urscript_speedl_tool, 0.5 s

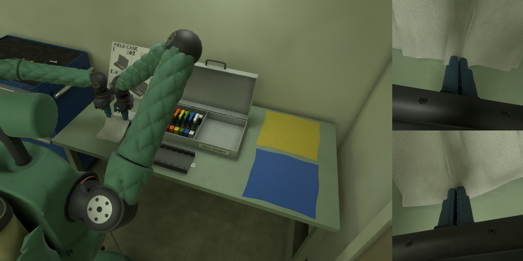R -339 917 1075, -6 100 3, 33 -1 94, 2. L -434 928 1108, 7 100 -2, -33 0 -94, 2. Base. Camera 1835, 2 68 73, 100 -3 0

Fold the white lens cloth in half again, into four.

speedl(in_tool([0.000, -0.001, 0.000, 0.00, 0.00, 0.00]), a=5) # right
rq_move(154) # right
speedl(in_tool([0.000, 0.000, -0.001, 0.01, -0.01, 0.00]), a=5) # left
rq_move(154) # left
set_base([0.000, 0.000, 0.000])
